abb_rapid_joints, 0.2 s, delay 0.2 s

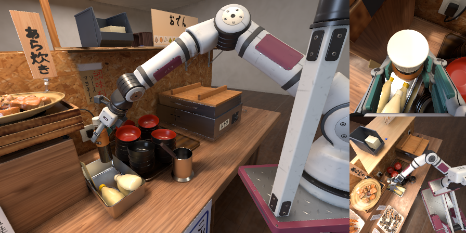R joints -46 51 45 88 96 -29 65, 522 714 936, 21 62 -75, 95 -32 0, 46. Torso joints 353. Camera -31 438 1219, 93 -2 -37, -4 -100 -4
MoveAbsJ [-45.7,50.6,45.1,87.9,95.6,-28.8,64.7], vmax, fine, tool0;
g_MoveTo 45.9;
Set_torso [353.1];

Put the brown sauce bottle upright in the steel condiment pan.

MoveAbsJ [-46.9,51.8,43.9,85.5,95.2,-30.0,66.4], vmax, fine, tool0;
g_MoveTo 36.1;
